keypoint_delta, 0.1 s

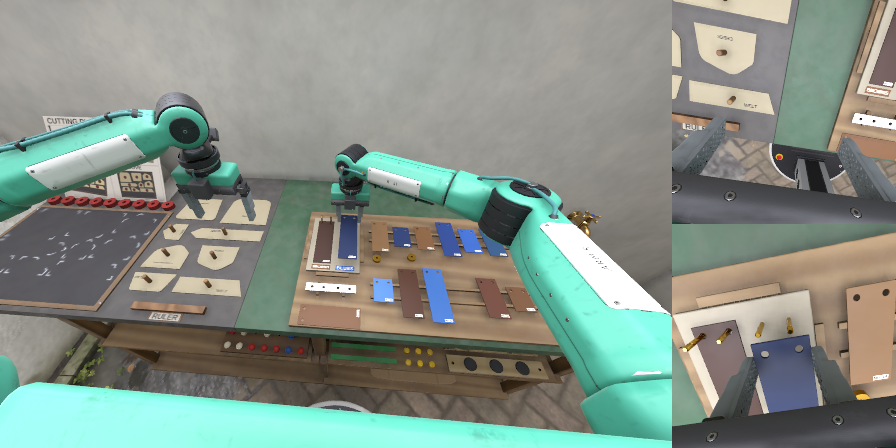R 43 548 547, 1 100 0, 100 -1 -7, 53. L -250 377 392, 0 100 0, 100 0 -7, 110. Base. Camera 1450, 0 72 69, 100 0 0

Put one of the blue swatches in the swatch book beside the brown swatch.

R499500504511500500490500501 L500500500500500500500500500 B500500500
